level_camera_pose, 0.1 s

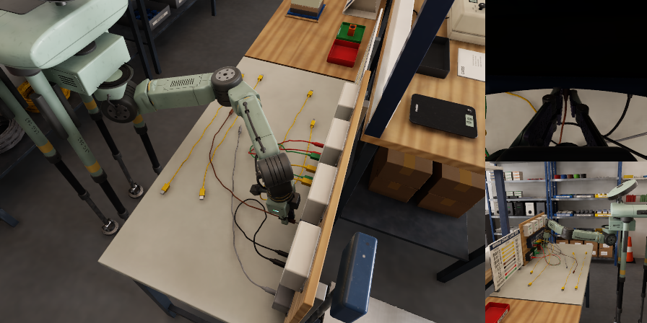R 127 793 405, 21 98 2, -37 10 -92, 12. Base. Camera 1664, 0 79 61, 100 0 0
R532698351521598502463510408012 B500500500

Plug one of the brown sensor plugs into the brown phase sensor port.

R534699351522597501463510408000
